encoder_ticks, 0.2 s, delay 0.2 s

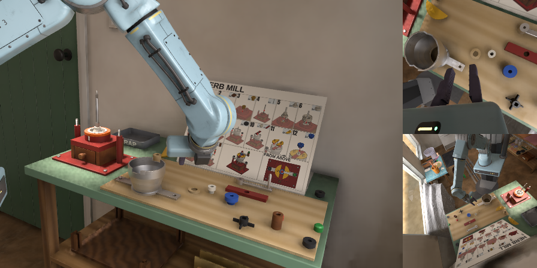R joints -2 48 -8 93 43 65 32, 633 98 119, 7 64 -76, 99 -11 0, 29. Torso joints 480. Base. Camera 409 -626 429, 29 91 -30, 96 -28 7
2022,2598,1962,3107,2533,2789,2417,29,480,0,0,2048

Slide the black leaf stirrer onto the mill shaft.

2089,2681,1920,2991,2542,2830,2432,29,479,0,0,2048
